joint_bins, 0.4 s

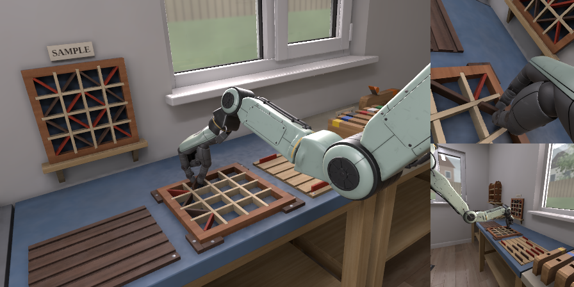R joints 36 31 74 22 -71 -36, 687 -329 35, 6 -3 -100, 100 -2 6, 0, tips 19 47 148, 22 67 150, 8 54 75, -13 51 67. Torso joints 622. Base. Camera 318 378 449, 36 -86 -37, -93 -36 -9

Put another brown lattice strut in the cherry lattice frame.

131 131 114 135 132 125 0 128 128 128 128 128 128 128 128 128 128 128 128 128 128 128 128
